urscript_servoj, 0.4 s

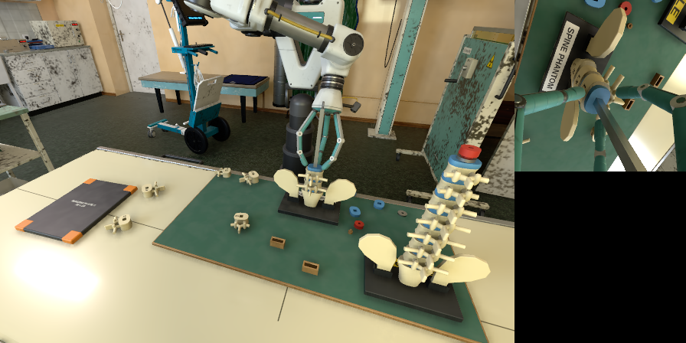R joints 102 0 -108 107 -106 78 -64, 407 125 900, 37 -3 -93, 93 -8 37, 46, tips 0 -29 200, 25 15 200, -26 15 200. Torso joints 369. Base. Camera 1051 187 1253, -80 -30 -52, -35 94 -1
servoj([1.7759, -0.0019, -1.8922, 1.8727, -1.8557, 1.3671, -1.1257])
rq_move(188)
set_thumb([0.000, -0.029, 0.200])
set_index([0.025, 0.015, 0.200])
set_middle([-0.026, 0.015, 0.200])
set_torso([0.369])
set_base([0.000, 0.000, 0.0000])

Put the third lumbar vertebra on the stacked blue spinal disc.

servoj([1.8096, 0.0244, -1.8453, 1.8860, -1.8066, 1.3913, -1.0913])
set_thumb([0.000, -0.028, 0.200])
set_base([0.000, 0.000, 0.0003])
